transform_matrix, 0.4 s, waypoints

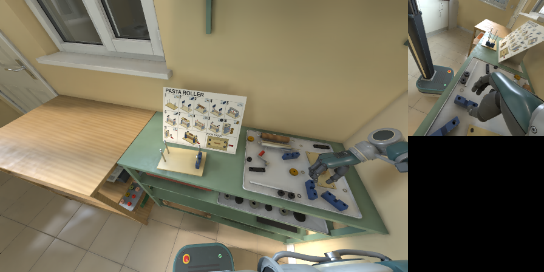R 330 -493 96, -31 10 -95, 33 94 -1, 32, tips 15 23 124, 24 70 126, 7 71 126, -10 40 66, -21 39 60. Base. Head -3 48. Camera 130 -11 620, 66 -4 -75, -6 -100 0
matrix: -0.893 0.330 -0.306 0.330 0.314 0.944 0.099 -0.493 0.322 -0.007 -0.947 0.096; gripper: 0.032; thumb: 0.015 0.023 0.124; index: 0.024 0.070 0.126; middle: 0.007 0.071 0.126; ring: -0.010 0.040 0.066; little: -0.021 0.039 0.060
base: 0.000 0.000 0.000
head: -0.061 0.845

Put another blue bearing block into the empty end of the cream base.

matrix: -0.940 0.293 -0.178 0.345 0.285 0.956 0.067 -0.487 0.190 0.012 -0.982 0.093; gripper: 0.033; middle: 0.007 0.070 0.126; ring: -0.010 0.040 0.067
base: 0.000 0.000 -0.001
